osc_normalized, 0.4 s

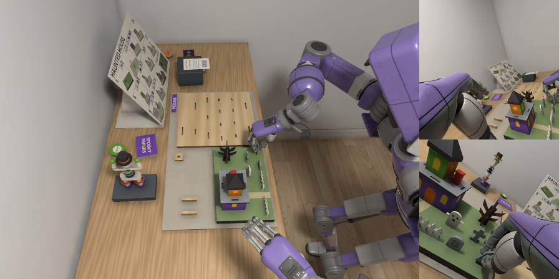R 483 -143 63, 9 0 -100, 100 3 9, 0, tips 14 39 124, 24 53 125, 6 55 125, -10 43 56. L 498 248 230, 12 -56 -82, -70 53 -47, 96, tips 15 12 123, 21 -106 124, 4 -106 125, -13 -107 122. Base. Camera 629 485 887, 2 -62 -78, -100 -4 0

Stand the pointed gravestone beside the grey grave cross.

[0.000, 0.001, -0.034, 0.000, -0.002, -0.006, 1.00, 0.000, 0.000, 0.000, 0.000, 0.000, 0.000, 0.000, 0.000, 0.000, 0.000, 0.000, 0.000, 0.000, 0.000, 0.000, 0.000, 0.000, 0.000, -1.00, 0.000, 0.000, 0.000, 0.000, 0.000, 0.000, 0.000, 0.000, 0.000, 0.000, 0.000, 0.000, 0.000, 0.000, 0.000]
